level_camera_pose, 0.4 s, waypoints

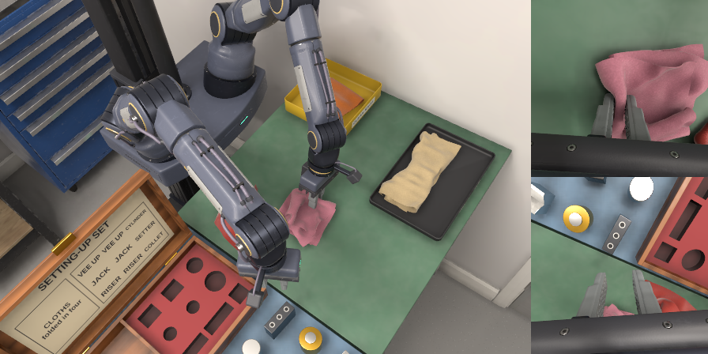R -78 908 352, 0 100 0, -99 0 15, 30. L 17 1075 632, -14 97 -18, -60 -23 -76, 12. Camera 1091, -9 83 55, 99 10 0
R481727338500600500401500515030 L504769408486597482440477424012

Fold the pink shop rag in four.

L503769407485597480440475424009
